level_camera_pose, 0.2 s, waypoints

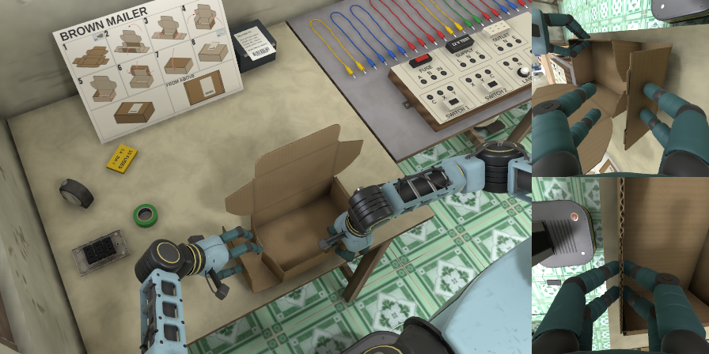R 212 1039 445, -6 99 9, -48 -11 87, 0, tips 18 -6 130, 19 6 130, -19 6 130, -19 -6 130. L -16 986 401, 66 65 37, -57 76 -32, 55, tips 19 35 131, 19 -36 131, -19 -33 131, -19 34 131. Base. Camera 1098, 3 86 51, 100 -3 0
R553760361494599509452489587000t500500500i500500500m500500500r500500500 L496747350566565537443576468055t500500500i500500500m500500500r500500500 B500500500

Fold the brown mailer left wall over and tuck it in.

R553761361495599509452490587000t500522486i500466475m500467476r500532476 L501747353565566537443575468056t500502499m500498500r500505500
